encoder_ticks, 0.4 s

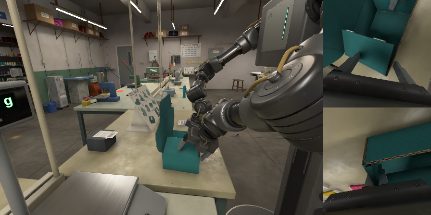R joints 55 8 -103 84 -60 -53 -20, 462 -52 33, 38 -2 -93, 5 100 -1, 9. L joints 45 44 -95 111 -18 -44 28, 433 160 84, 43 -35 -83, -90 -11 -41, 96. Torso joints 917. Base. Camera 418 744 454, 22 -93 -28, -98 -22 -3
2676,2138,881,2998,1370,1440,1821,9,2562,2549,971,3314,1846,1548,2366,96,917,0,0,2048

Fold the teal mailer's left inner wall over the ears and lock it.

2675,2138,876,2993,1386,1447,1807,0,2634,2466,976,3233,1601,1629,2505,96,917,0,0,2048
